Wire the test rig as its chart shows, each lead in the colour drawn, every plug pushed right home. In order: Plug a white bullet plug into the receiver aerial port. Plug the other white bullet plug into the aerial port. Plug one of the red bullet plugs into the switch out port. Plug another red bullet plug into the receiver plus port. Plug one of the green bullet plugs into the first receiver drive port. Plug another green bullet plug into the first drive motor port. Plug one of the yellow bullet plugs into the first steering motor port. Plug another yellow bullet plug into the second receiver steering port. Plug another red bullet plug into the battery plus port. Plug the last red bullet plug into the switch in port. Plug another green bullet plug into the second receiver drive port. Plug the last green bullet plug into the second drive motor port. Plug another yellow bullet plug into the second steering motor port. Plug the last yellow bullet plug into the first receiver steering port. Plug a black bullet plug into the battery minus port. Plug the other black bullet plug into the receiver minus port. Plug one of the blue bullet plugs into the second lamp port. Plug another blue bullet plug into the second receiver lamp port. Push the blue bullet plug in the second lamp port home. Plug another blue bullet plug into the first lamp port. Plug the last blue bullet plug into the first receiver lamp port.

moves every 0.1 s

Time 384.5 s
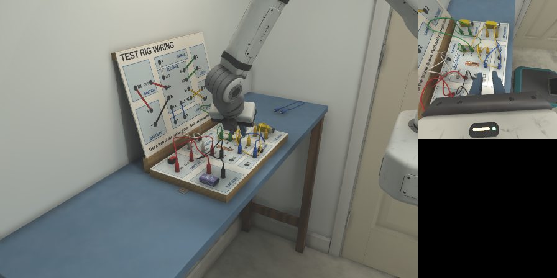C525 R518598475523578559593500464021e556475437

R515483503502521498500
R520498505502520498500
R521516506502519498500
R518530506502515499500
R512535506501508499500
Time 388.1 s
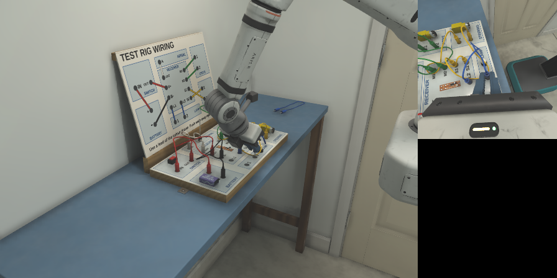C525 R531615482544575549575499434010e547489445

hold
hold
hold
R500502497
R501504495
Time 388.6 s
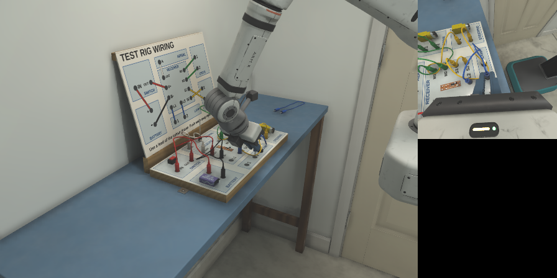C525 R531615481544575549575499434010e547489445

R501505496
R501504500
R498502507
R496500514
R495500518
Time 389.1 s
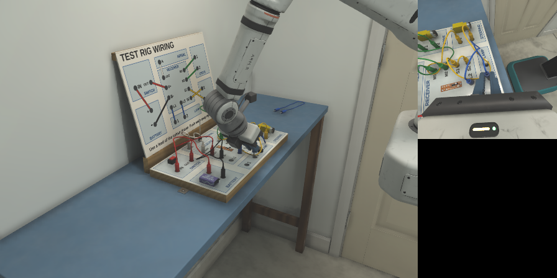C525 R530617484545575549575499434010e547490446

R496500518
R497498512
R499496504
R502495493
R504495485
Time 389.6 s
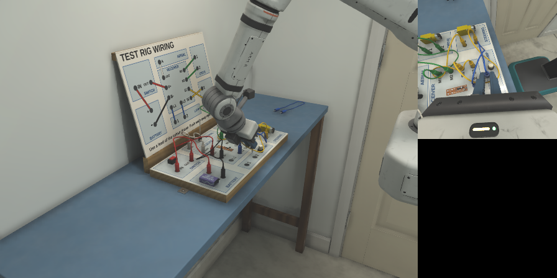C525 R530615487544575549575499434010e547490449

R505497484
R504499487
R503500492
hold
hold
hold
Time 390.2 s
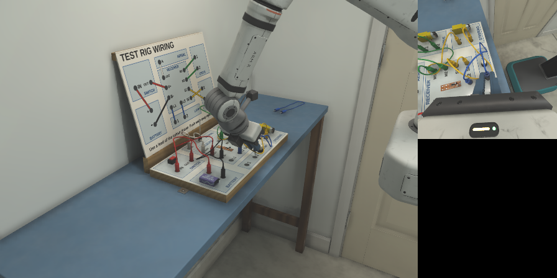C525 R531615482544575549575499434010e547488445

R501500505
R502500508
R502502507
R501504503
R499504497
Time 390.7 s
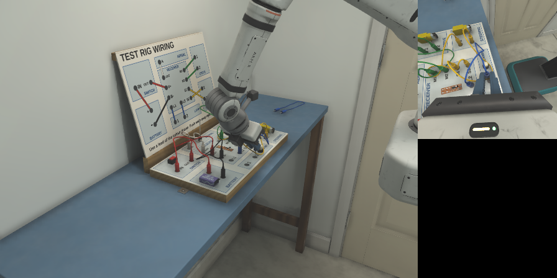C525 R532616484545575549575499434010e547489447

R499502495
R499500494
R499499495
R499499496
hold
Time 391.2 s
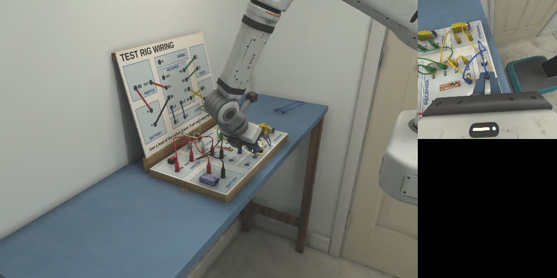C525 R531616482544575549575499434010e547489445

R500500500
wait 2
R502491502
R503482504
R502472503
R501469500
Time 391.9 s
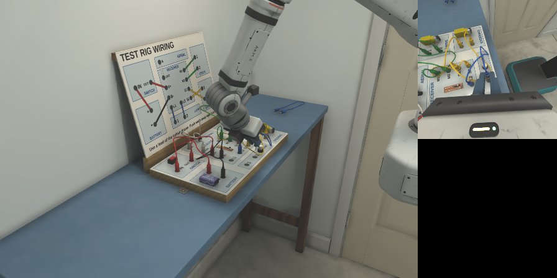C525 R532610483544575549575499434010e550485446

R497474495
R494483490
R491493484
R489499482
R493502486
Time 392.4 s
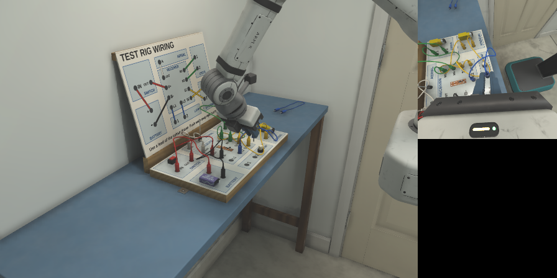C525 R528603478544575549575499434010e552480441

hold
R500500500
hold
hold
hold
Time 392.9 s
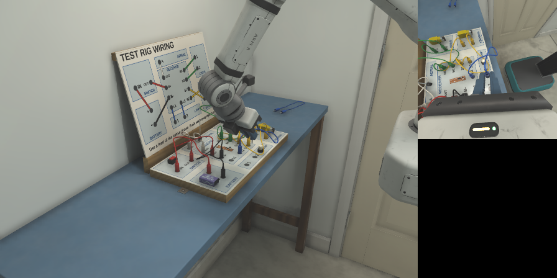C525 R528603476544575549575499434010e552481441

R500513499
R499526498
R500533499
R500528502
R504518506
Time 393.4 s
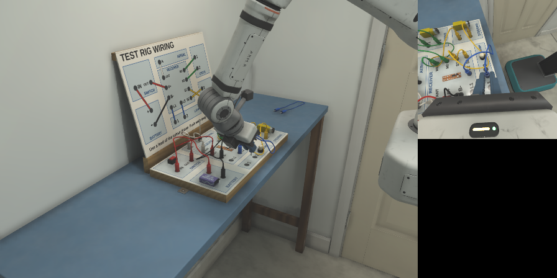C525 R528614476545574549575499434010e547489441

R505509509
R507503511
R507500512
R507499510
R505500507
